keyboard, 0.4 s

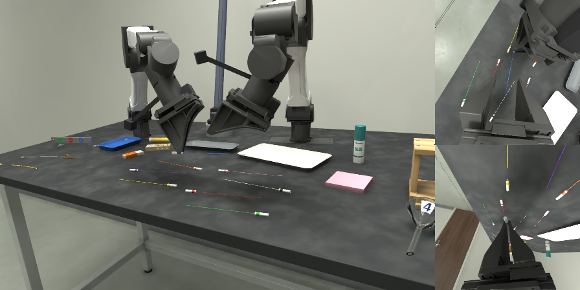R -100 192 677, 42 84 -35, 22 28 93, 5. L -17 139 644, -52 84 13, 20 -3 98, 42. Camera 280, -2 27 96, 100 7 0

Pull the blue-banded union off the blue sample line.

R> r3 s2 k1 x2 L> a1 f2 s1
